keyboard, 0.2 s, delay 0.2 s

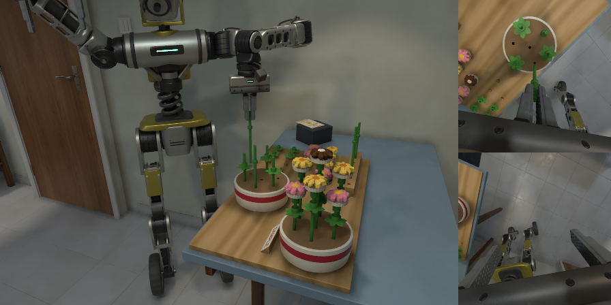R -433 20 885, 0 100 0, -98 0 -20, 110. L 49 291 941, 0 100 0, -100 0 -9, 7. Base. Camera 572, -2 40 92, 100 4 0

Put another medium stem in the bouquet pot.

L> f14 x3
